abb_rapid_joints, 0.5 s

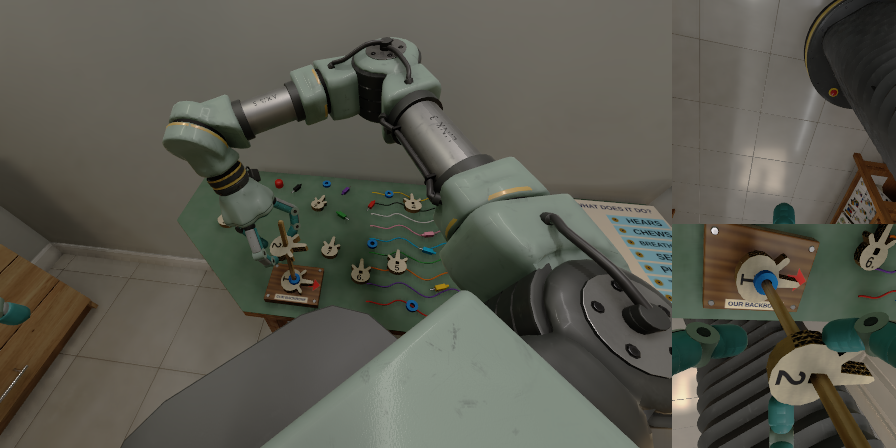R joints 97 24 -102 101 -109 117 5, 407 -119 158, -32 -19 -93, -79 -49 37, 54, tips 0 -33 139, 32 16 139, -32 16 140. L joints 125 54 -94 126 -101 120 -58, 348 242 339, 0 0 -100, 0 -100 0, 142, tips 0 82 147, 71 -41 147, -71 -41 147. Torso joints 327. Base. Head -34 50. Camera 90 -41 597, 52 -36 -77, -56 -83 0
T_ROB_R: MoveAbsJ [96.6,23.6,-101.7,101.1,-109.5,117.2,4.7], vmax, fine, tool0;
T_ROB_R: g_MoveTo 54.0;
T_ROB_R: Set_thumb [0.0,-33.3,139.4];
T_ROB_R: Set_index [31.8,15.7,139.1];
T_ROB_R: Set_middle [-32.4,16.3,140.2];
T_ROB_L: MoveAbsJ [124.7,54.0,-94.0,125.7,-100.7,120.5,-58.0], vmax, fine, tool0;
T_ROB_L: g_MoveTo 142.1;
T_ROB_L: Set_thumb [0.0,82.0,146.6];
T_ROB_L: Set_index [71.1,-41.0,146.5];
T_ROB_L: Set_middle [-71.1,-41.0,146.5];
Set_torso [327.4];
Set_base [0.0,0.0,0.0];
Set_head [-34.3,50.2];

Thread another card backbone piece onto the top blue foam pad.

T_ROB_R: MoveAbsJ [85.6,22.3,-105.4,97.6,-115.8,108.0,8.1], vmax, fine, tool0;
T_ROB_R: g_MoveTo 39.2;
T_ROB_R: Set_index [25.9,15.1,138.3];
T_ROB_R: Set_middle [-26.7,15.3,139.1];
Set_base [0.0,-0.1,0.0];
